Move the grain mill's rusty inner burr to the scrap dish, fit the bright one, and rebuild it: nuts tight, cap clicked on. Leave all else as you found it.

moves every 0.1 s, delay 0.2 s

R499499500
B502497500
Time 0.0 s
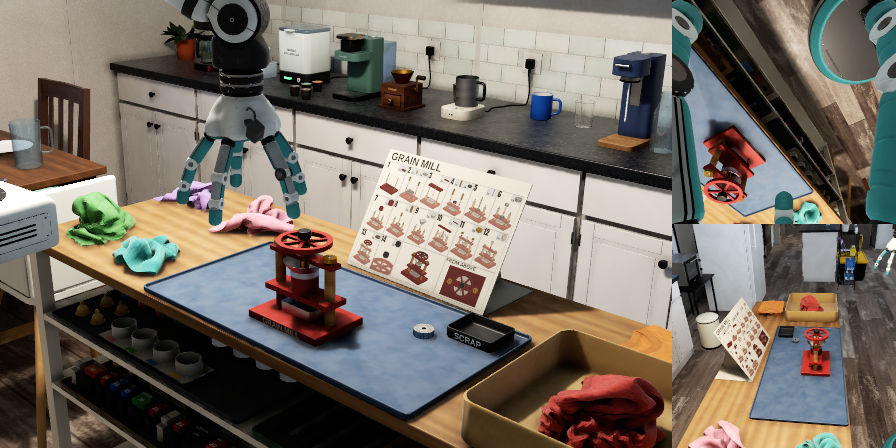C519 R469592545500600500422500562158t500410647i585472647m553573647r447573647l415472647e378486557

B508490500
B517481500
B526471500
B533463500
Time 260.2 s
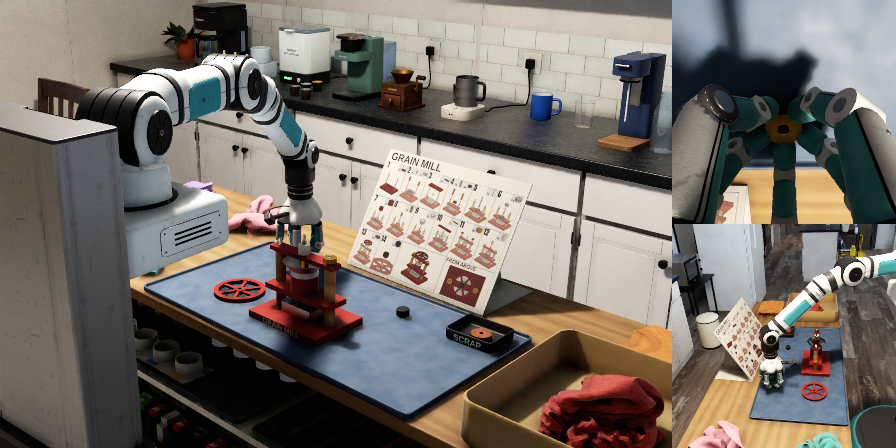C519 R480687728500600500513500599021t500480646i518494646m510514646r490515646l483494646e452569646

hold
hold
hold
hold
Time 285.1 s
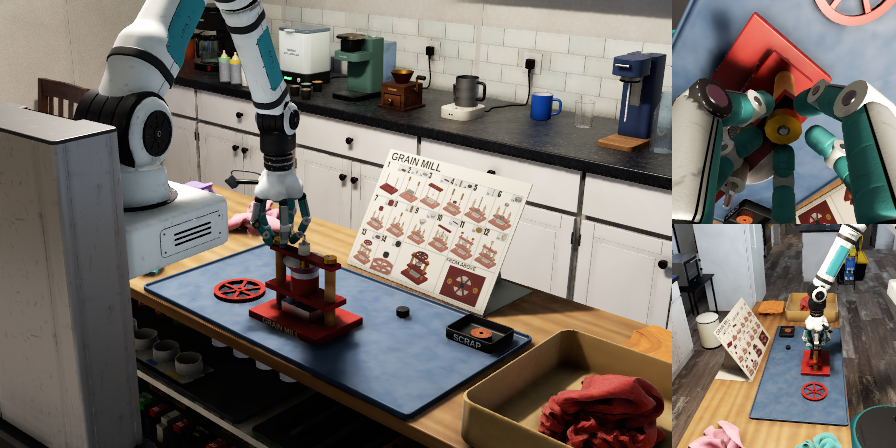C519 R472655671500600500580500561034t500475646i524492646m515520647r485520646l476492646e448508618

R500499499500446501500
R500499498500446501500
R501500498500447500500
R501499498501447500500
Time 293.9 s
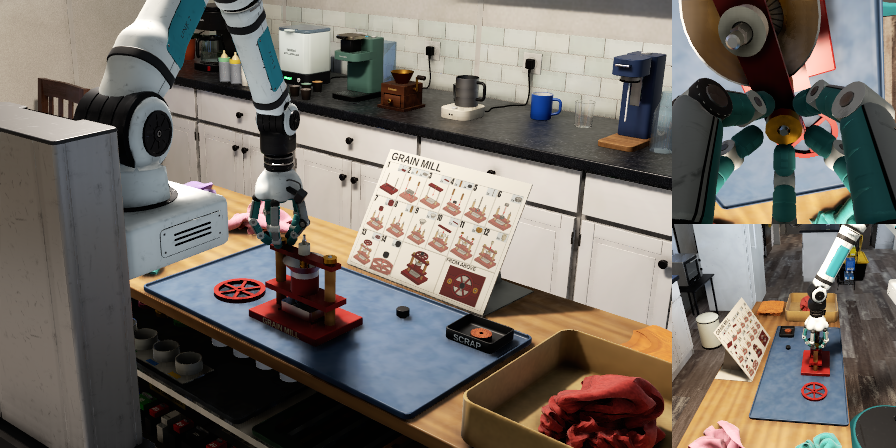C519 R472655671500600500405500532033t500475646i524492647m514520646r486520647l477492646e448508619

R500499498500447500500t500501501i497501500m499499501r501497500l502501501
R500499499500446500500t500504501i495502500m498497501r503495500l504501501
R500499499500451500500t500505500i495502500m497496500l505502500
R500499499500471500500t500506500i495502500m497495500r504495500l506502500
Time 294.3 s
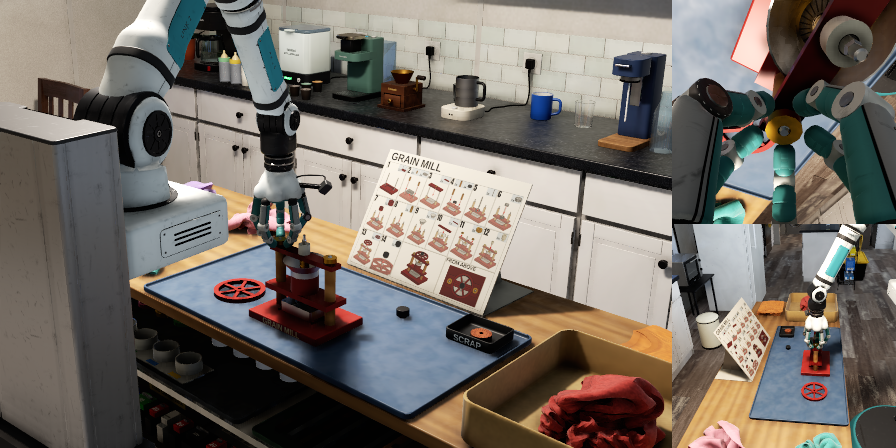C519 R472655671500600500415500447032t500476647i522492647m514520647r486519647l477493647e448508619

R500499498500490500500t500506500i494502500m498497500r504495500l506502500
Rt500501500i497501499m499497499r502498499l503501499
Rt500508495i487503492m492489492r508490492l512504492
R500500498500505500500t500514491i479506486m487481487r513482486l521507486
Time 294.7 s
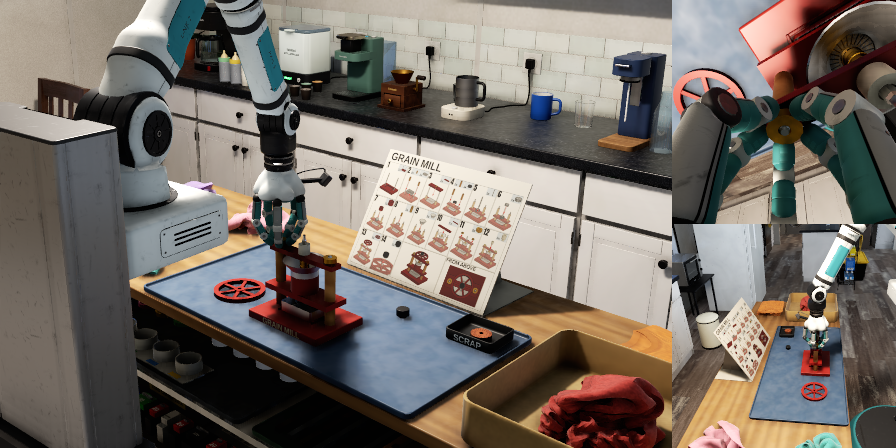C519 R472655671500600500440500420024t500481648i519494648m512517648r488516648l481494648e448508619

R501499499501524500500t500518488i474508482m485478483r516479482l525509482
R500499499501544500500t500517490i475507484m485480484r515480484l524510484
R500498499500552500500m484480484
R500498499500553500500
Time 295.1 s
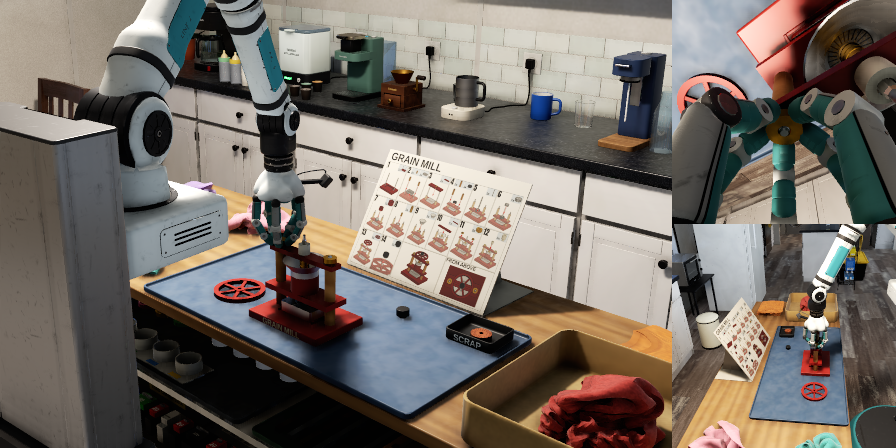C519 R472656671500600500423500436021t500482646i518495646m512515646r490515646l483494646e448509619

R500498499500554500500
R500498498500554500500
R500498498500554500500
R500498499500554500500
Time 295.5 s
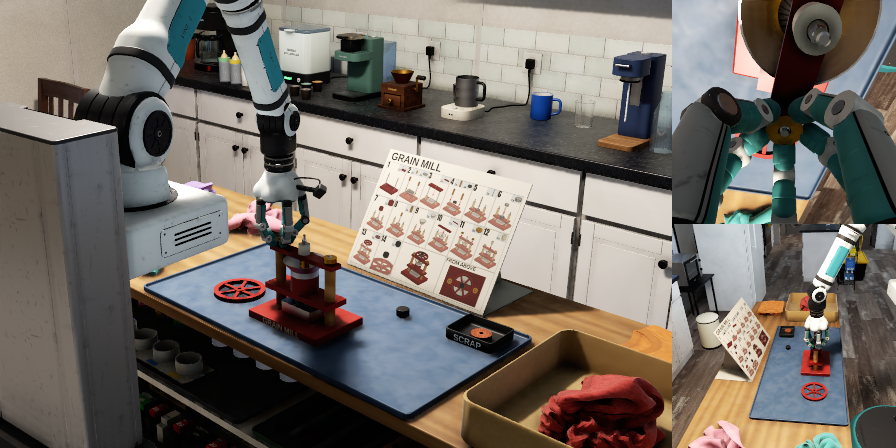C519 R472656671500600500401500510021t500482646i518495646m512515646r490514646l483494646e448509619

R500498499500553500500
R500498499500553500500m483482485l523510485
R500498499500554500500
R500498499500554500500
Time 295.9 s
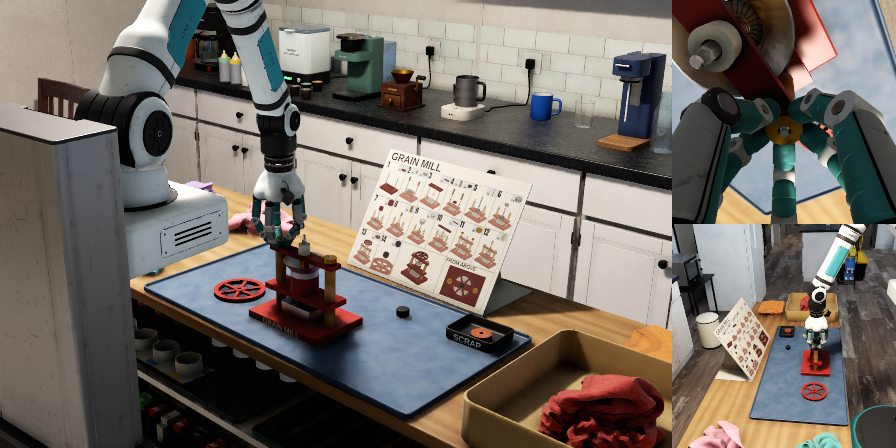C519 R472656671500600500430500571021t500482646i518495646m512515646r490514646l483494646e448509619

R500498499500554500500
R500498499501554500500
R500498499501553500500
R500498499500553500500
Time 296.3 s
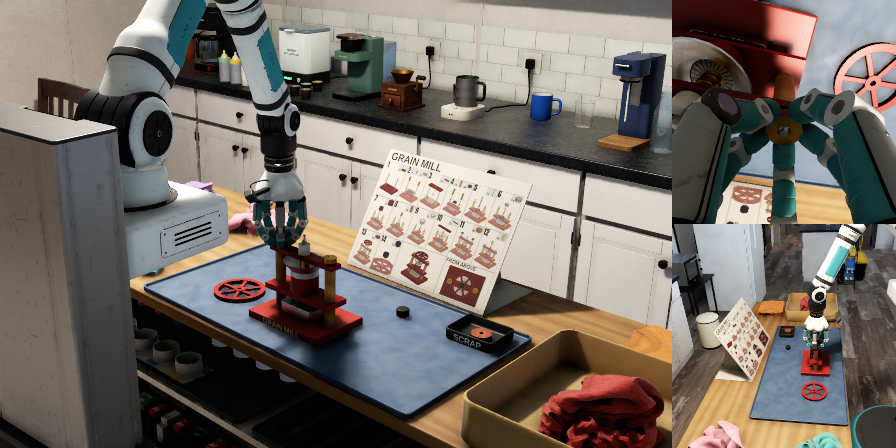C519 R472656671500600500502500600021t500482646i517495646m511515646r489514646l483494646e448509619

R500498499500554500500
R500498499500554500500
R500498499500554500500i475506484l523511484
R500498499500553500500
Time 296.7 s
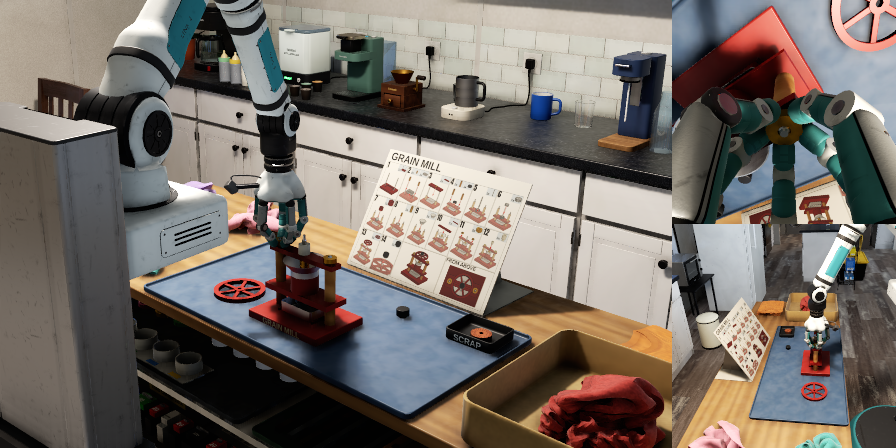C519 R472656671500600500579500561021t500482646i517495646m511515646r489514646l483494646e448509619

R500498499500553500500
R500498499500554500500
R501498499500554500500
R501498499501554500500
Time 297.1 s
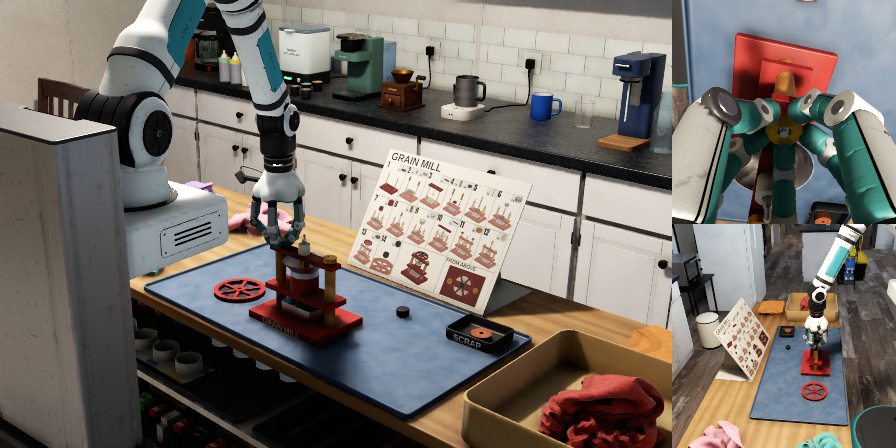C519 R472656671500600500600500497021t500482646i517495646m511515646r490515646l483494646e448509619

R500498499501554500500
R500498499500554500500
R501498499500552500500i476508484m483481484r513478484l523508484
R501498499500536500500
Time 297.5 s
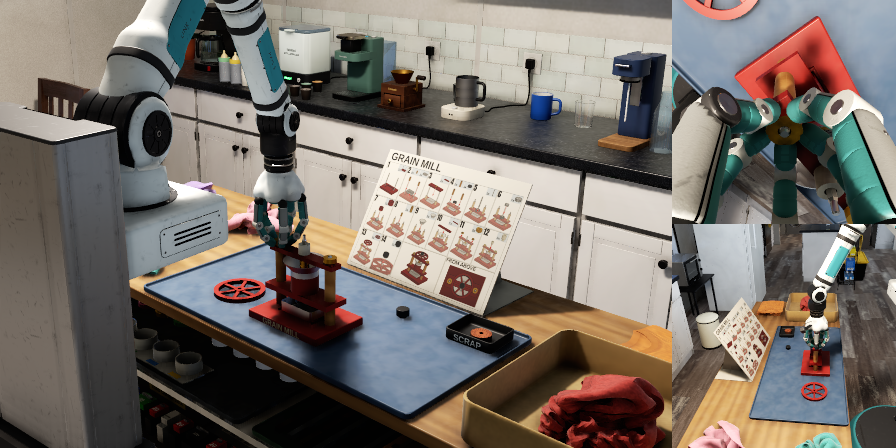C519 R472656671500600500568500427021t500482646i517494646m512515646r491515646l483495646e448509619

R501498499500515500500t500517490i477511484m482482484r509476484l523504485
Ri480514485m482484485r507474484l525500485
hold
Rt500514491i483513487m485485488r506477486l523500487
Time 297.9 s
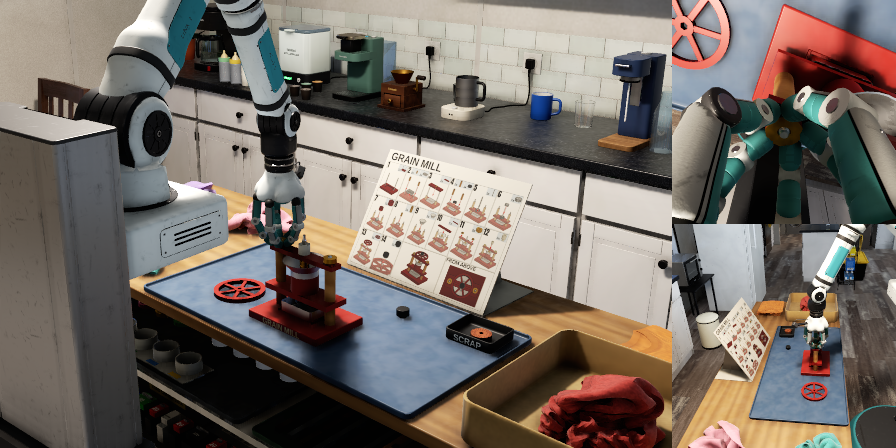C519 R472656671500600500523500403021t500482646i514490646m512514646r493517646l482499646e448509619

Rt500506497i493506496m493494496r503490496l510500496
Rt500499500i500499500m500501500r501500500l500501500
Rr500501500l499500500
Ri500500499m500500499r499500499
Rt500500499i501500499m500500499r499500499l500499499
Rt500498499i502500499m501501499r498501499l499499499
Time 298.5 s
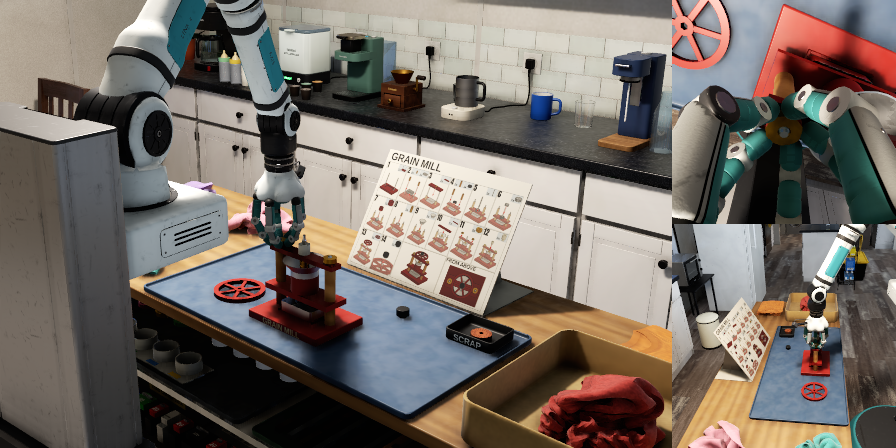C519 R472656671500600500523500403025t500480646i516489646m514516646r493520647l479499647e448509619

Rt500493500i507500500m503505500r495504500l495496499
Ri508501501m503506500r492504500l494494500
R500499498i507501501m502505501r494502500l496495501
R500498498i504502501m500502501r496500501l498497501
R500492498r499499500l500498500
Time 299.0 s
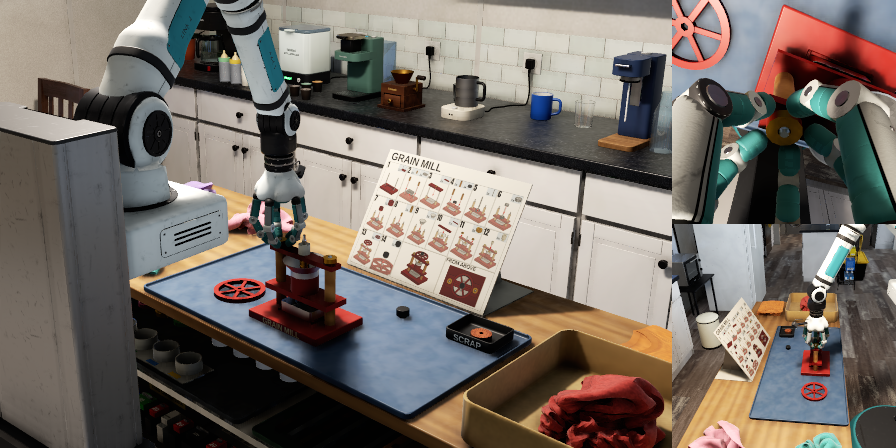C519 R472656671500600500523500403036t500474646i523490646m516520646r487523646l475495646e448509619

R500483498t500498500i502500500m500502500r498500500l499498500
R500471498500496500500t500495501i505499500m503504500r497503500l495497500
R500462499500490500500t500492500i508498500m505507500r495506500l492497500
R500458500500485500500t500490500i510497500m506509500r494508500l490497500
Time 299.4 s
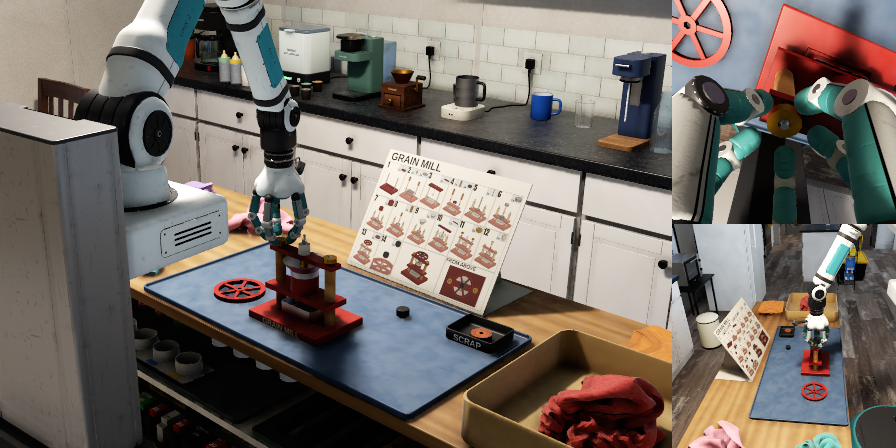C519 R472652671500600500523500403038t500473646i525491647m516522647r484522646l474492646e447507617

R499457500500481500500t500489500i511497500m507509500r493509500l489497500
R499456500500478500500t500489500i512496500m507509500r493510500l489496500
R498455501500476500500t500489500i512496500m507509500r493510500l489496500
R496456502500474500500t500489500i511496500m507510500r493510500l489496500
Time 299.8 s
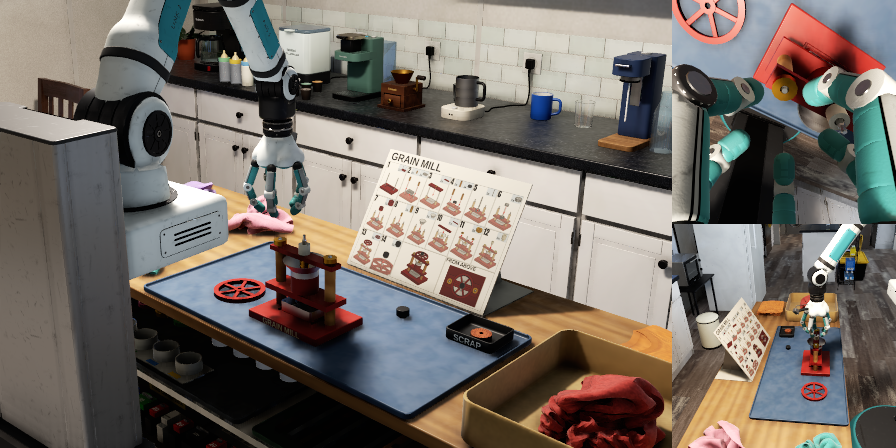C519 R471635671500600500542500409060t500461646i536488646m522531647r478530647l464489646e443499607

R494457504500472500500t500489500i511497500m507510500r493509500l489496500
R492464507499474500500t500489500i511497500m507510500r493509500l489496500
R489475510499477501500t500489500i511496500m507509500r493509500l489497500
R485494513500477501500t500489500i511496500m507509500r493510500l489497500
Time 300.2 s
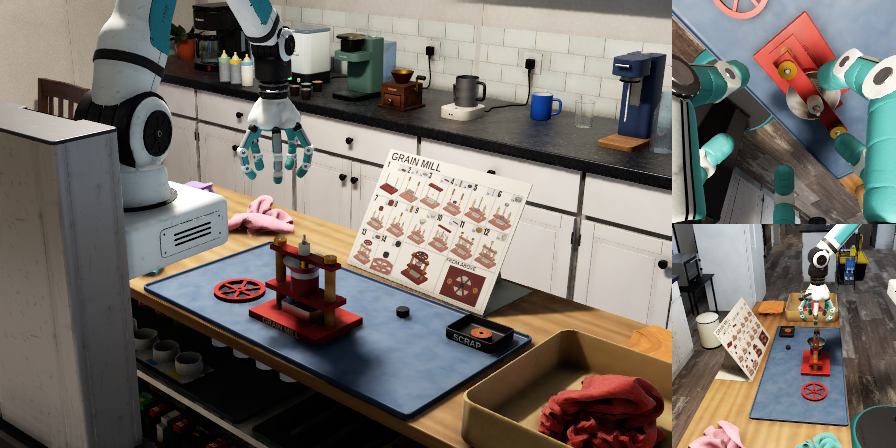C519 R470617673501600500573500432089t500447647i549484647m531542647r470542647l451484646e438492598

R483511515500476500500t500489500i511496500m506509500r493510500l489497500
R483526515500472500500t500489500i511497500m506509500r493509500l489496500
R484534513500469500500t500493500
R486538511501467500500
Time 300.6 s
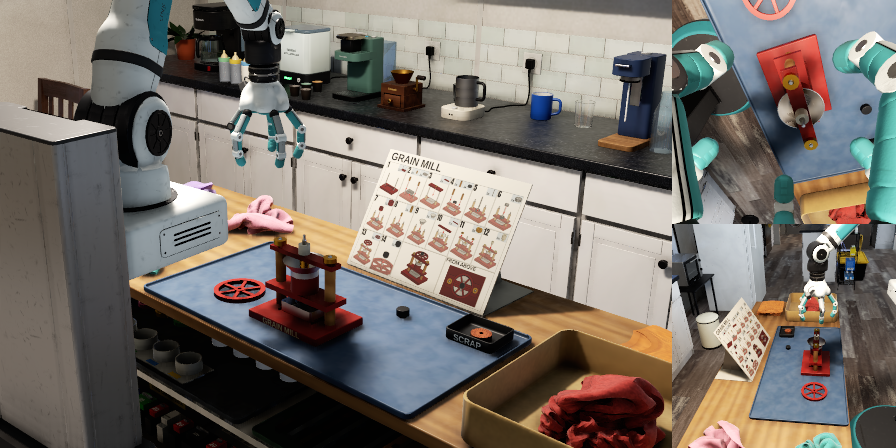C519 R464613679500600500593500462117t500433647i563479647m539553647r461554647l437480647e436493600

R487538511501466501500
R488539510501466501500l499500500
R488540509501467500500
R488540508501467500500
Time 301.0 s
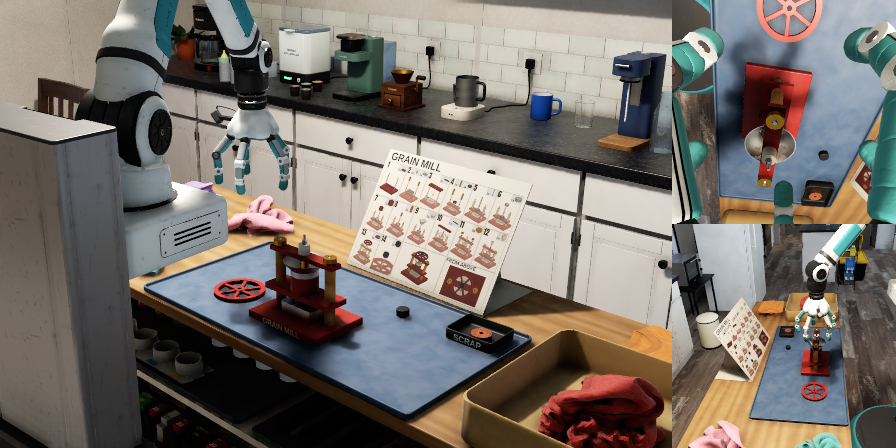C519 R457631686500600500599500516131t500426647i570478647m543559647r456559647l430477647e437501614

R489540508500467500500
R491540508500468500500
R491541507501470500500
R492541506501471500500
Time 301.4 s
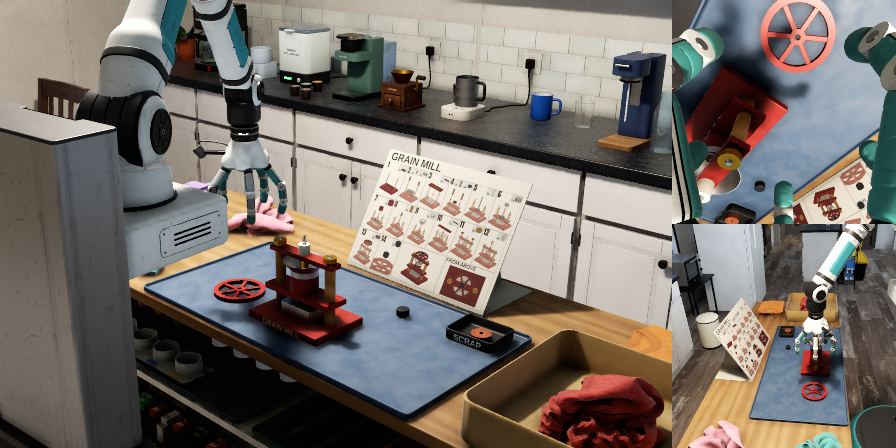C519 R452647690500600499583500556131t500426647i570478647m543559647r456559647l430477647e437509623

R493541505501472500500
R494541504501474500500
R494541503501477500500
R496540502500480500500
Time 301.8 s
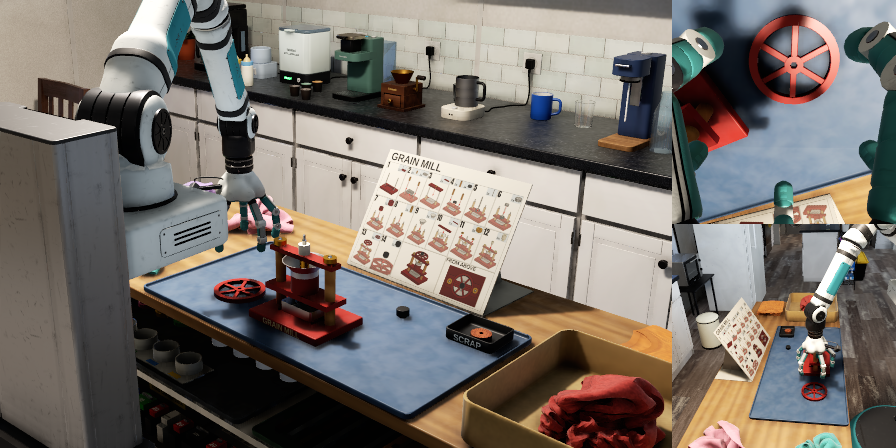C519 R449665693500600499551500586131t500426647i570478647m543559647r456559647l430477647e437520633

R497539501500482500500
R499532500501486500500
R499523499501491500500
R500511499501496500500
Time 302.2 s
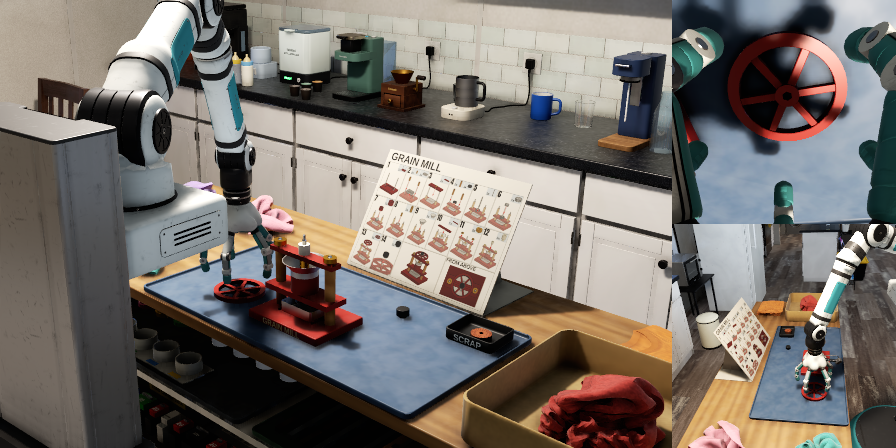C519 R447683695500600499522501598131t500426647i570478647m543559647r456559647l430477647e437534641

hold
R500499499
R500499499500500500500
hold
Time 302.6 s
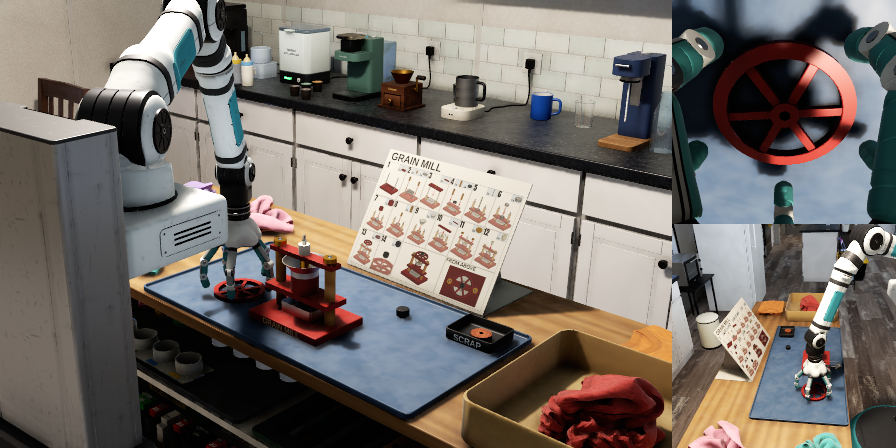C519 R447690695500600500513500599131t500426647i570478647m543559647r456559647l430477647e437539644

hold
R500503499
R500508499500501500500
R500510499
R500508499
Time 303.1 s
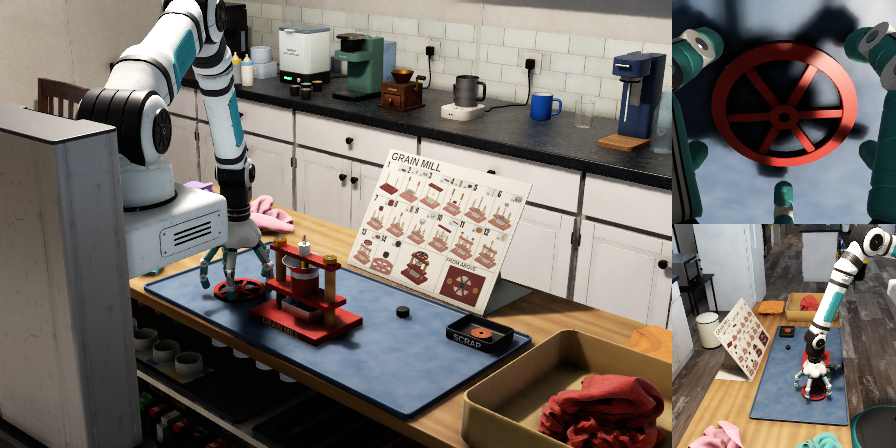C519 R447691695500600500513500599131t500426647i570478647m543559647r456559647l430477647e437540644

R500504498
R500501498
hold
Rt500502500i499500500l501500500
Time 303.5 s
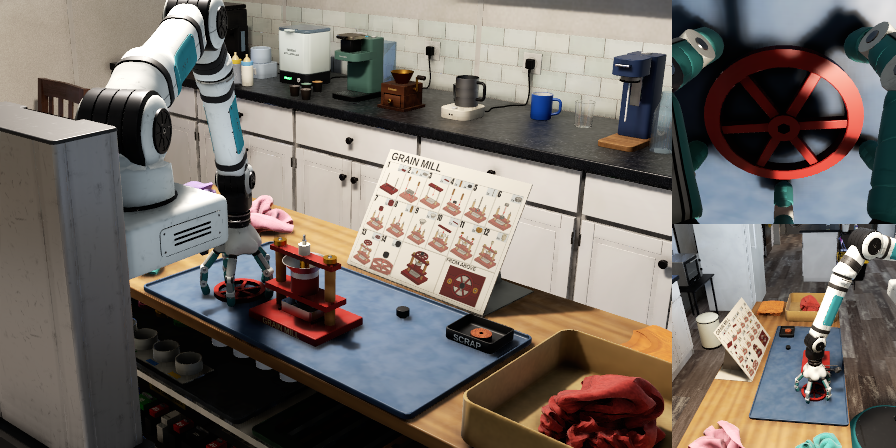C519 R447694695500600500514500599131t500426647i570478647m543559647r456559647l430477647e438543645

Rt500505500i496501500m498497500r503497500l504501500
R500499499500501500500t500505500
Ri496501500m498496500r503497500l504502500
Rt500502500i496501500m497496500r503496500l504502500
Ri496501500m497496500l505502500
Rt500502500i495501500m497496500r503496500l505501500
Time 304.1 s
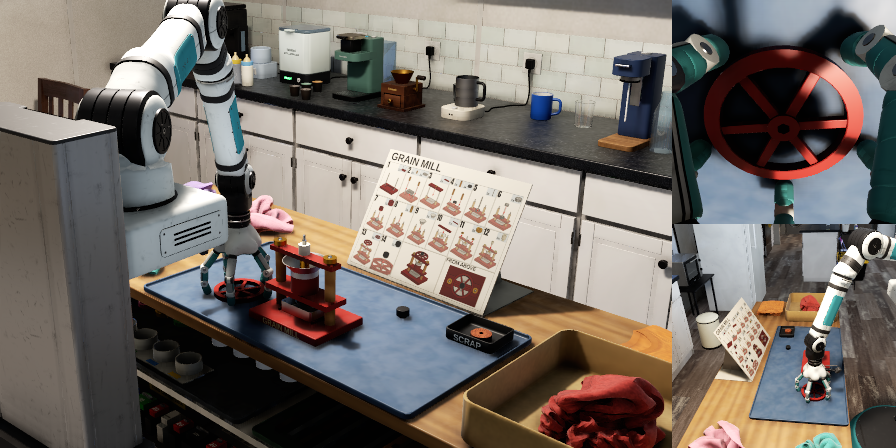C519 R447694695500600500515500599123t500431647i566479647m541557647r459556647l434479647e438543645

Rt500503500i495502500m497496500r503496500l505501500
Rt500503500i495502500m497496500r503496500l505501500
Rt500503500i495502500m497496500r503496500l505502500
Rt500503500i499500500m497496500r499500500l500501500
